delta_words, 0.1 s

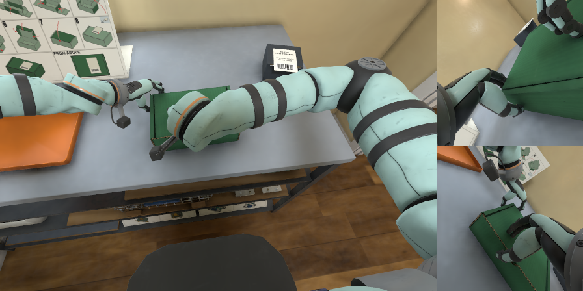R -85 406 275, -3 100 8, -42 -8 90, 42, tips 13 12 104, 18 66 105, 4 66 104. L -175 438 402, 19 95 25, -56 31 -76, 40, tips 13 -13 104, 18 -65 105, 3 -65 105. Base. Head -8 50. Camera 1303, 2 86 50, 100 -3 0

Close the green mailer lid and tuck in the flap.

R right 2 up 6 tipnear 1 open 1t500500500i501499501m500501502 L away 1 close 1t501499500i499499500m500500500
